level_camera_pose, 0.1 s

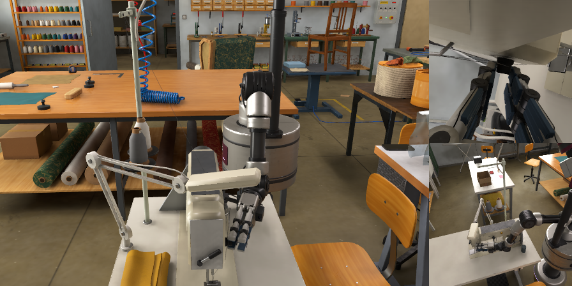R 63 618 876, -29 17 -94, -1 98 18, 20. Camera 1549, 0 36 93, 100 0 0
R516655469471517406499598518020

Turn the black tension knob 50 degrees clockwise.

R515655469470504405500600504011
